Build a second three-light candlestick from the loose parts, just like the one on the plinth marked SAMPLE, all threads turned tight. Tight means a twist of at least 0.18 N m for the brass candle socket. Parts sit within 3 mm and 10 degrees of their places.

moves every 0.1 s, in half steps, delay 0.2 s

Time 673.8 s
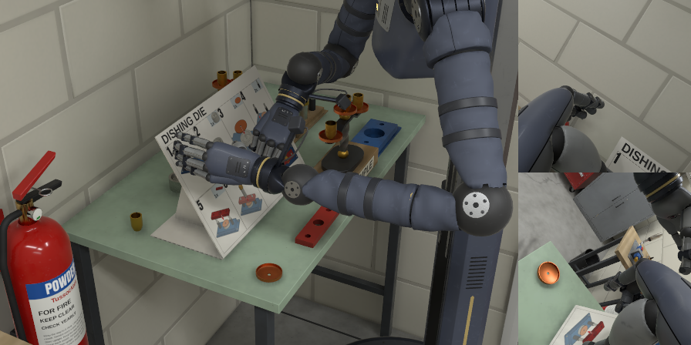C531 R501703589471596501473493404049t515504624i515592627m506543574r490540566l479539559e543679685 L471673568458518589588532535096t515512623i521394624m504394625r487393622l472396602e583665499

R498576438504462502500t500498500i500503498
R494578436504462502500t500504500i500502499m500500499r500500499l500500499
R491578435504462502500t500498500i500508498m500500501r499500500l499500500
R490570439502468502500i500502497l500500501
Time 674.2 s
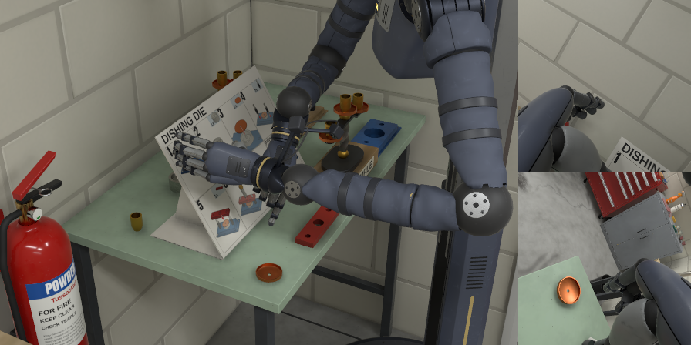C531 R501719576470595496501497400046t515505625i515590628m507543574r490540566l479539560e535677677 L471673568458518589588532535096t515512623i521394624m504394625r487393622l472396602e583665499

R491556451502474500500t500504500i500504499m499500500r500501500l501500500
R493534469502484500500t500519499i500488501m500500497r500500497l501500497
R495512486t500498500i500502499m500501500r501500500l501500500
R500502498498498500500i500504498m500500501r500500501l500500501
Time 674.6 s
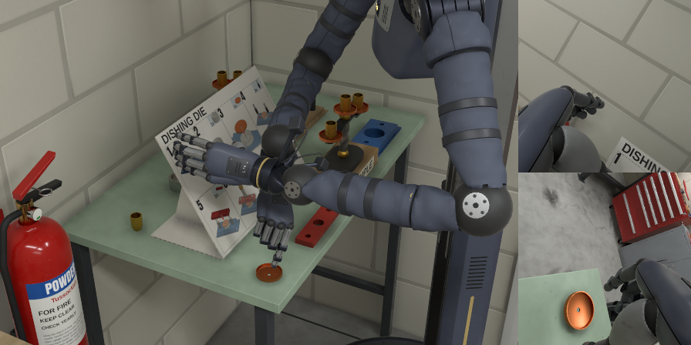C531 R500734563470595492525500403046t515506625i515591627m506543574r490540566l479539560e526674665 L471673568458518589588532535096t515512623i521394624m504394625r487393622l472396602e583665499

Rr500500502
Ri500500499
Rt500510500i500491501m500500499r500500499l500500499
R500512500t500503500i500496501m501500500r500501500l501500500
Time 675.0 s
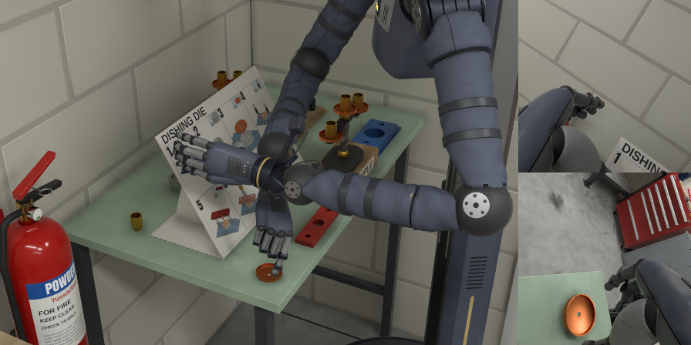C531 R499736561470595491528500404048t515505625i515592626m506544574r490540566l479539559e525673662 L471673568458518589588532535096t515512623i521394624m504394625r487393622l472396602e583665499

R502534500t500511499i500489500m500500498r500500498l500500498
R504542502t500493499i500504499m500500501r500500501l500500501
R502534502
R500522500
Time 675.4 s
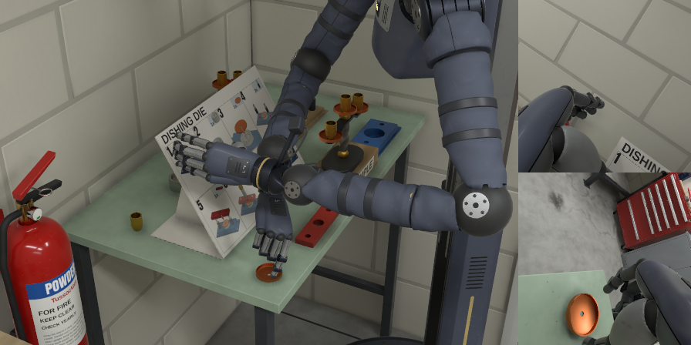C531 R499739561470595491528500404039t515510625i515585626m507544574r490541565l479539559e525674662 L471673568458518589588532535096t515512623i521394624m504394625r487393622l472396602e583665499

hold
hold
Rt500502500i500499500
Rt500511500i500491500
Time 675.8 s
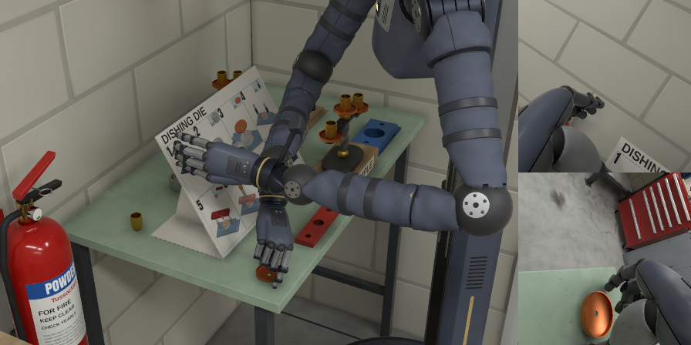C531 R500745561470595491528500404048t515504624i515590625m506544575r490540566l478539560e526674660 L471673568458518589588532535096t515512623i521394624m504394625r487393622l472396602e583665499

Rt500513500i500488500
Rt500502500i500499500
Rt500507500i500494500m500500499r500500499l501500499
Rt501512499i501489499m500500497r500500497l501500497
Rt501515499i501485499
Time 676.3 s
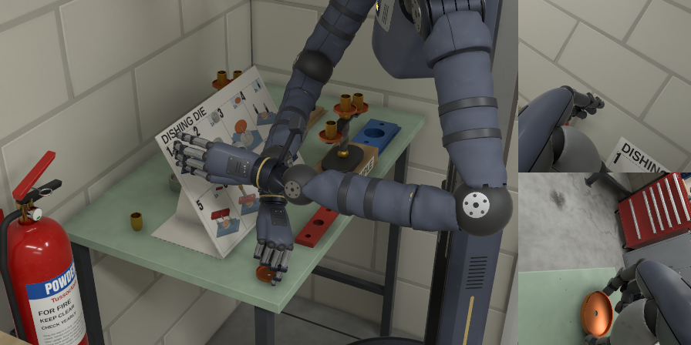C531 R500744561470595491528500404035t515512624i515582625m506544575r490540566l478539560e526674660 L471673568458518589588532535096t515512623i521394624m504394625r487393622l472396602e583665499

Rm500500497r500500497l501500497
Rt501515498i501485498m500500497r500500497l501500497
Rm500500497
Rm500500497r500500497l500500498
